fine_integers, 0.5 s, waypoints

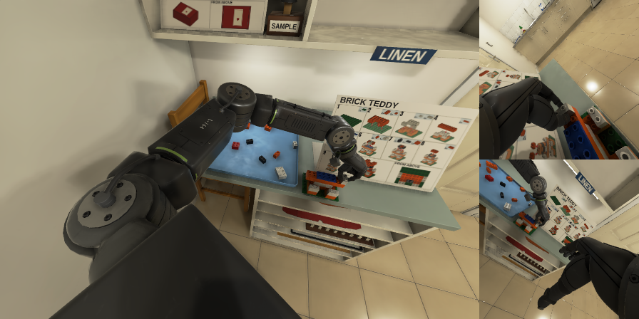R 351 -241 295, 0 0 -100, 92 39 0, 81, tips 13 -10 103, 18 89 104, 3 90 105, -11 90 102, -24 88 86. L 589 0 83, 1 -2 -100, -45 89 -3, 6, tips 13 -26 104, 13 -51 105, 6 -38 53, -9 -36 47, -18 -35 43. Base. Head 43 49. Camera 110 52 540, 48 45 -75, 68 -73 0
35132,-24134,29496,17350,26168,34,8060,1257,-1040,10328,1774,8902,10426,332,8964,10527,-1053,8993,10217,-2366,8786,8575,58889,14,8264,-7262,30493,-390,636,1342,-2557,10418,1325,-5135,10524,581,-3773,5312,-894,-3601,4663,-1845,-3496,4253,0,0,0,7492,8489

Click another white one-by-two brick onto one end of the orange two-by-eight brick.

35119,-24073,29539,17423,26177,25,8060,1252,-1034,10329,1776,8898,10428,330,8961,10529,-1056,8989,10218,-2368,8783,8577,58889,14,11664,-7398,30450,-410,2651,1327,-1123,10425,1305,-6581,10526,581,-3673,5932,-890,-3570,5087,-1854,-3397,4571,-6,-59,11,7472,8495
